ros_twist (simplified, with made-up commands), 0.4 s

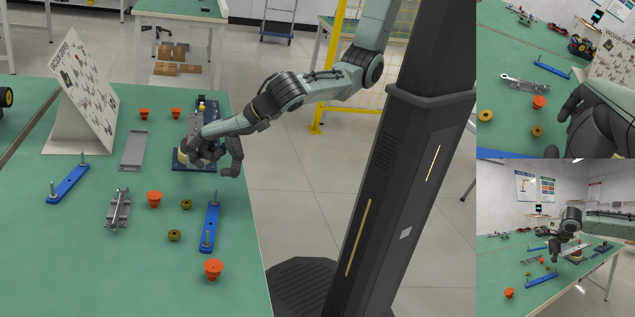R 64 520 914, -4 13 -99, 83 56 4, 25, tips 22 26 129, 22 87 130, 8 52 89, -13 48 79. Base. Camera -645 1004 1432, 69 -54 -48, -56 -82 11

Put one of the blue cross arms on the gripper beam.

twist: {linear: {x: -0.082, y: 0.032, z: -0.093}, angular: {x: 0.06, y: 0.06, z: 0.69}}
gripper: {position: 0.025}
thumb: {thumb_x: 0.000, thumb_y: 0.000, thumb_z: 0.000}
index: {index_x: 0.000, index_y: 0.000, index_z: 0.000}
middle: {middle_x: 0.000, middle_y: 0.000, middle_z: 0.000}
ring: {ring_x: 0.000, ring_y: 0.000, ring_z: 0.000}
cmd_vel: {linear: {x: 0.000, y: 0.000}, angular: {z: 0.000}}
